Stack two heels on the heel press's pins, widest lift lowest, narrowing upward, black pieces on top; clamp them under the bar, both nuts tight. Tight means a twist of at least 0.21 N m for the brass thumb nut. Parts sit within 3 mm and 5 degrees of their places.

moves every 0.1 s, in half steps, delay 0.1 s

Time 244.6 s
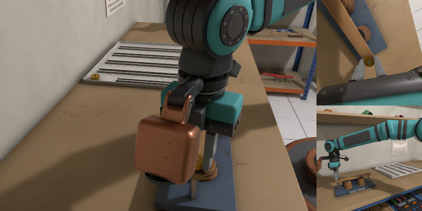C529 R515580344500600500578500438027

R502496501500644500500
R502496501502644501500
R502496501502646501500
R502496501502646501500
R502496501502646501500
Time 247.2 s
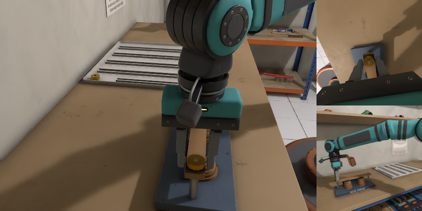C529 R515580344500600500401500489036

R502498501500360500500
R502498501499362502500
R503496503499362502500
R503496503499362502500
R503496503500362500500
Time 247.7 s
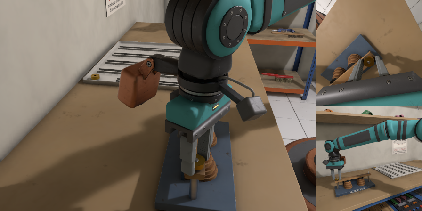C529 R515580344500600500454500411036

R502498501500362500500
R502498501500362500500
R502496501498360499500
R502496501498360499500
R501496503498360499500
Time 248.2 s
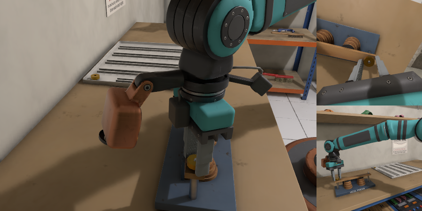C529 R515580344500600501549500413036

R501496503498362499500
R501496503500362500500
R502496501500362500500
R502498501500362500500
R504498502498362499500
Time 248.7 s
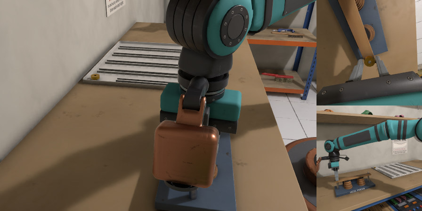C529 R515580344500600501600500493036

R504498502498362499500
R502496501498368499500
R502496501500404500500
hold
hold
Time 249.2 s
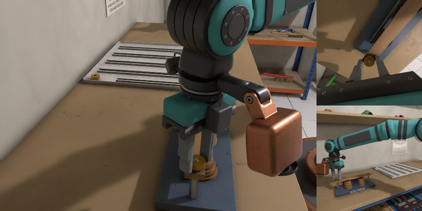C529 R515580344500600500570500572036

hold
R502496501500500500500
hold
hold
R504498502500546500484
R503498503500592500500
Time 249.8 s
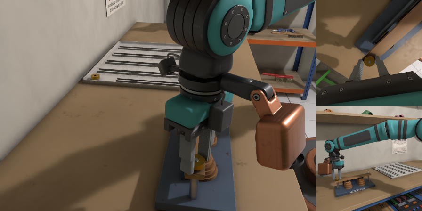C529 R515580344500600500570500572028

R502498501500630500500
R502498501500642500500
R502498501500644500500
R502498501500644500490
R502498501500644500500
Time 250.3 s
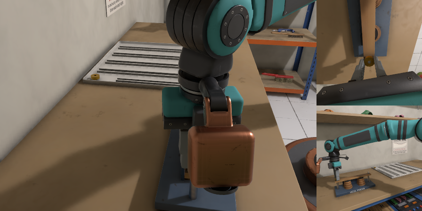C529 R515580344500600500599500484027

R502498501500644500500
R502498501500644500500
R502498501500644500500
R502498501500644500500
R502498501502642501500
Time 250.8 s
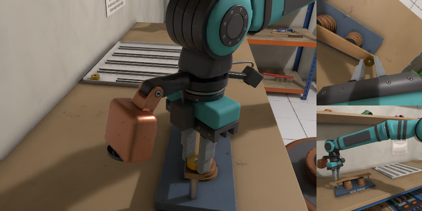C529 R515580344500600500538500408027

R502498501502624501500
R502498501502606501500
R502496501500500500500
R504496502500470500490
R504496502498456499490
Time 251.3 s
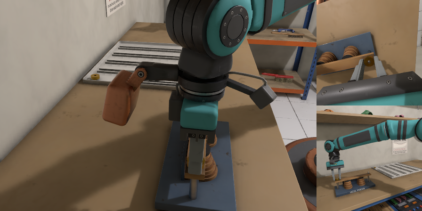C529 R515580344500600500494500400028

hold
hold
R502496501499496502533
hold
hold
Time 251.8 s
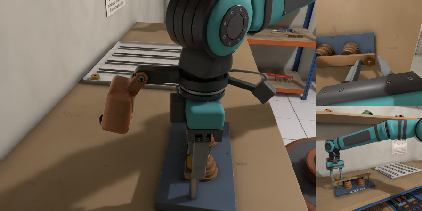C529 R515580344500600500501500400060

hold
hold
R501486503
R501470503
R492452523500496500500
R476442555500492500500
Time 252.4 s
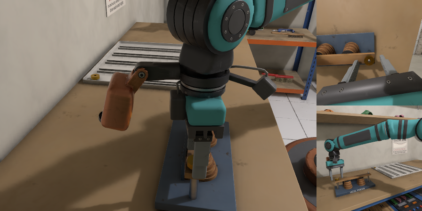C529 R515577344500600500502500400060

R455448598500482500500
R438466632500474500500
R426484653500466500500
R421494664500460500500
R420496668500454500500
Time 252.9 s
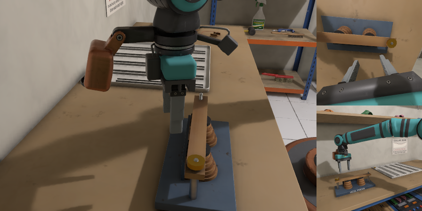C529 R502571369500600499520499402060

R420498668500450500500
R420498668502446501500
R420498668501444503500
R420496668501442503500
R420496668501442503500
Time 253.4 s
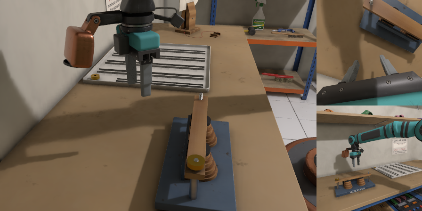C529 R485571403500600499555499416060

R420498668502442501500
R420500668502442501500
R420502668500442500500
R420506666500444500500
R420514666502446501500
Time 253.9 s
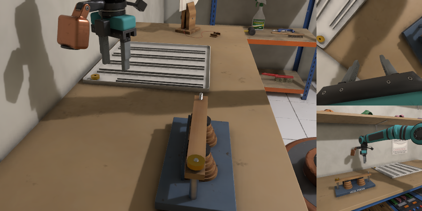C529 R468571436500600499584499445060

R419520665501448503500
R422534662501452503500
R424550659502456501500
R434570641502462501500
R445588616502470501500
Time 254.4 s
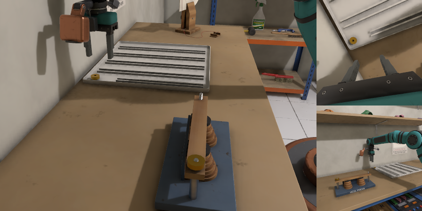C529 R452579469500600499597500476060

R464588578500478500500
R481578544
R492552518
hold
hold
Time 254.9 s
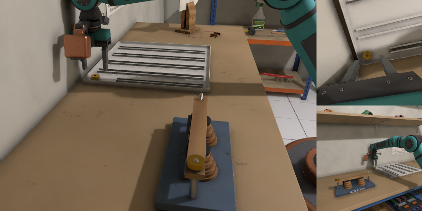C529 R447594479500600499599500486060

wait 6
R503498499
R506502501
R508504501
R512508503502502501500
R511508505
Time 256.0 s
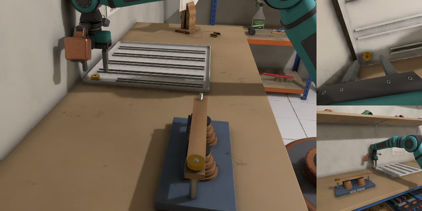C529 R447595479500600499599500486060

R511508505
R509508504500502500500
R507512503
R504512500
R503512499
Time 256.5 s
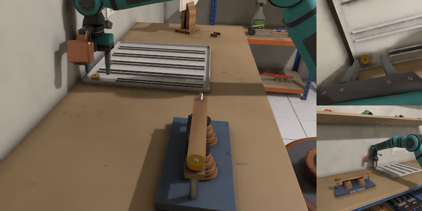C529 R449597480500600500599500484060

R503512499
R502512501
R502512501
R502510501
R502508501
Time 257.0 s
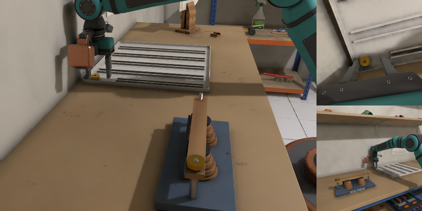C529 R449600479500600500599500484060

R502504501
hold
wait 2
R502498501499500502460
hold
hold
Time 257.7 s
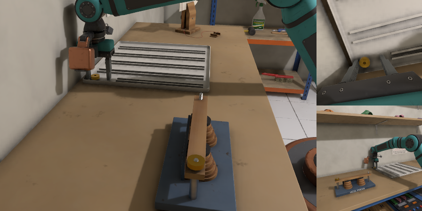C529 R449602480500600500599500484060

hold
hold
hold
hold
hold
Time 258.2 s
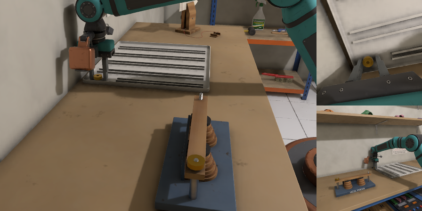C529 R449602480499600500599501484029

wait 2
R502490501
R502476501
R505450498500496500500
R511418490500488500500
R527394475500472500500
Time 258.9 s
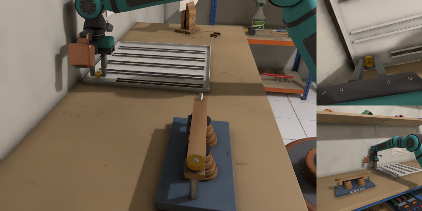C529 R449596479499600500599500486029

R552380451500454500500
R578384427500436500500
R598404406500424500500
R608426393501414498500
R613450388501410498500
